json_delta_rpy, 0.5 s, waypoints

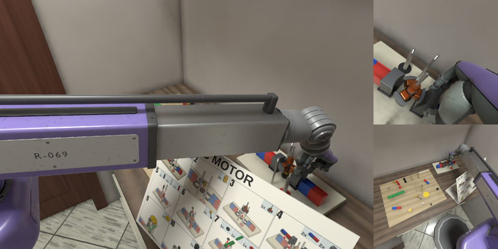R 812 -192 86, -11 7 -99, 99 -5 -12, 30, tips 15 21 122, 24 67 123, 6 67 123, -8 29 65, -16 31 57. Base. Camera 282 -422 584, 41 72 -57, 86 -51 -3

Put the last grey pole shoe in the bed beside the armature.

{"arm": {"position": {"x": -4.8, "y": -3.5, "z": 0.3}, "rotation": {"roll": -0.2, "pitch": -3.7, "yaw": -0.5}, "grip": 0.17, "thumb": {"thumb_x": 2.9, "thumb_y": 30.5, "thumb_z": -11.5}, "index": {"index_x": -2.4, "index_y": -17.7, "index_z": -4.9}, "middle": {"middle_x": -0.2, "middle_y": -14.4, "middle_z": -6.0}, "ring": {"ring_x": -0.2, "ring_y": 0.1, "ring_z": -1.7}, "little": {"little_x": 0.7, "little_y": 0.1, "little_z": 0.8}}, "base": {"forward": -0.1, "left": -0.5, "turn_left": 0.0}}
